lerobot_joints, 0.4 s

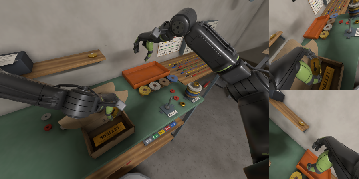R joints 87 32 -58 89 73 -67 15, 594 -60 365, 23 20 -95, 74 61 30, 52, tips 15 13 125, 24 80 125, 6 80 125, -10 40 66, -22 39 60. L joints 121 37 -120 139 56 -63 104, 381 79 195, 1 -9 -100, -98 18 -3, 59, tips 14 -11 124, 24 -83 125, 6 -86 125, -10 -43 56, -22 -41 51. Torso joints 470. Base. Camera 106 -3 593, 72 -3 -69, -5 -100 0
{"right_j1.pos": 87.0, "right_j2.pos": 31.7, "right_j3.pos": -58.0, "right_j4.pos": 89.0, "right_j5.pos": 72.7, "right_j6.pos": -67.5, "right_j7.pos": 15.0, "right_grip.pos": 54, "right_thumb_x.pos": 14.8, "right_thumb_y.pos": 13.2, "right_thumb_z.pos": 124.6, "right_index_x.pos": 24.0, "right_index_y.pos": 80.1, "right_index_z.pos": 125.4, "right_middle_x.pos": 6.3, "right_middle_y.pos": 80.0, "right_middle_z.pos": 125.4, "right_ring_x.pos": -9.8, "right_ring_y.pos": 40.1, "right_ring_z.pos": 66.2, "right_little_x.pos": -21.6, "right_little_y.pos": 38.9, "right_little_z.pos": 59.8, "left_j1.pos": 121.0, "left_j2.pos": 37.5, "left_j3.pos": -120.4, "left_j4.pos": 139.1, "left_j5.pos": 55.7, "left_j6.pos": -62.7, "left_j7.pos": 104.2, "left_grip.pos": 61, "left_thumb_x.pos": 14.3, "left_thumb_y.pos": -10.7, "left_thumb_z.pos": 124.1, "left_index_x.pos": 24.1, "left_index_y.pos": -83.1, "left_index_z.pos": 125.1, "left_middle_x.pos": 6.1, "left_middle_y.pos": -85.7, "left_middle_z.pos": 124.9, "left_ring_x.pos": -10.0, "left_ring_y.pos": -43.2, "left_ring_z.pos": 55.7, "left_little_x.pos": -21.9, "left_little_y.pos": -41.3, "left_little_z.pos": 51.0, "t1.pos": 470.3, "forward.pos": 0.0, "left.pos": 0.0, "turn_left.pos": 0.0}

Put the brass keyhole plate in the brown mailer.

{"right_j1.pos": 86.9, "right_j2.pos": 31.8, "right_j3.pos": -58.0, "right_j4.pos": 89.1, "right_j5.pos": 72.7, "right_j6.pos": -67.4, "right_j7.pos": 15.1, "right_grip.pos": 54, "right_thumb_x.pos": 14.8, "right_thumb_y.pos": 13.0, "right_thumb_z.pos": 124.6, "right_index_x.pos": 24.0, "right_index_y.pos": 80.2, "right_index_z.pos": 125.3, "right_middle_x.pos": 6.3, "right_middle_y.pos": 80.1, "right_middle_z.pos": 125.4, "right_ring_x.pos": -9.8, "right_ring_y.pos": 40.0, "right_ring_z.pos": 66.1, "right_little_x.pos": -21.0, "right_little_y.pos": 38.9, "right_little_z.pos": 59.1, "left_j1.pos": 105.1, "left_j2.pos": 31.8, "left_j3.pos": -127.4, "left_j4.pos": 133.5, "left_j5.pos": 37.9, "left_j6.pos": -65.3, "left_j7.pos": 110.1, "left_grip.pos": 46, "left_thumb_x.pos": 16.0, "left_thumb_y.pos": -28.3, "left_thumb_z.pos": 122.4, "left_index_x.pos": 22.7, "left_index_y.pos": -71.4, "left_index_z.pos": 124.1, "left_middle_x.pos": 6.0, "left_middle_y.pos": -79.0, "left_middle_z.pos": 124.0, "left_ring_x.pos": -10.4, "left_ring_y.pos": -42.6, "left_ring_z.pos": 55.8, "left_little_x.pos": -21.3, "left_little_y.pos": -40.9, "left_little_z.pos": 51.4, "t1.pos": 471.1, "forward.pos": 0.0, "left.pos": -0.1, "turn_left.pos": 0.0}
